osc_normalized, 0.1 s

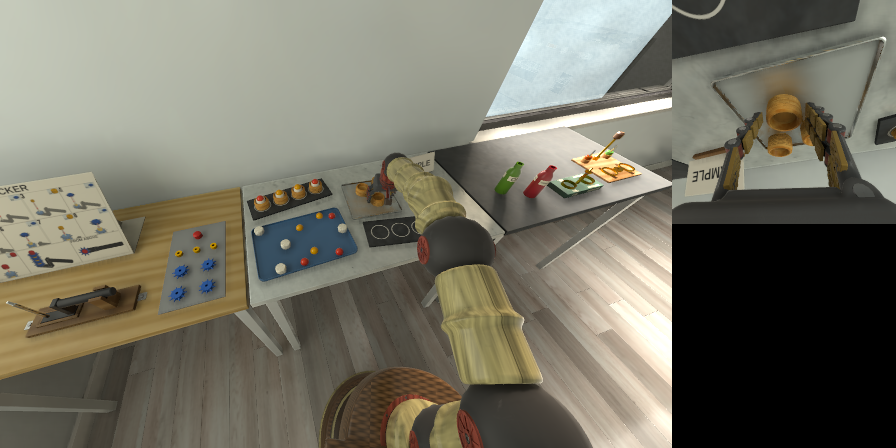R 801 112 43, 44 7 -90, -14 99 1, 70. Base. Camera 55 202 731, 64 8 -77, 13 -99 0

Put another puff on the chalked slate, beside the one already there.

[0.000, 0.000, -0.004, 0.000, 0.000, 0.000, 0.20, 0.000, 0.000, 0.000]
